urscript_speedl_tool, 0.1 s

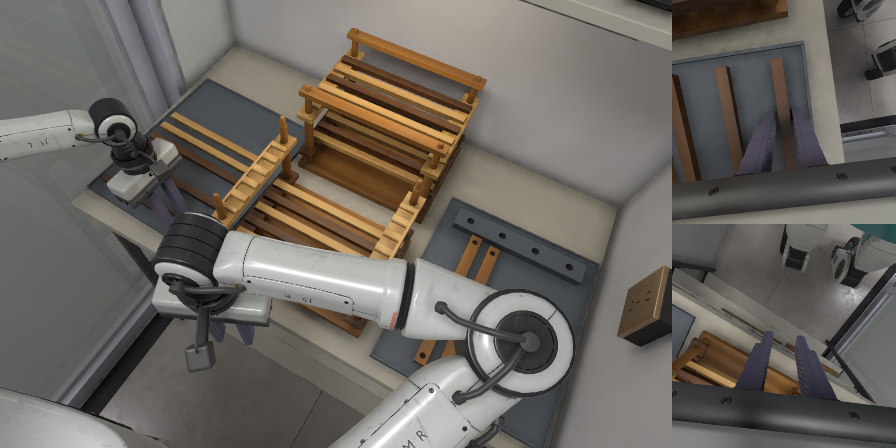R -121 660 204, 0 100 0, -100 0 9, 31. L -291 824 491, 18 98 -11, -52 0 -85, 24. Base. Camera 846, 3 86 51, 100 -4 0

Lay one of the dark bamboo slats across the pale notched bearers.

speedl(in_tool([0.000, 0.000, 0.000, 0.00, 0.00, 0.00]), a=5) # right
rq_move(194) # right
speedl(in_tool([0.000, 0.000, 0.000, 0.00, 0.00, 0.00]), a=5) # left
rq_move(255) # left
set_base([0.000, 0.000, 0.00])
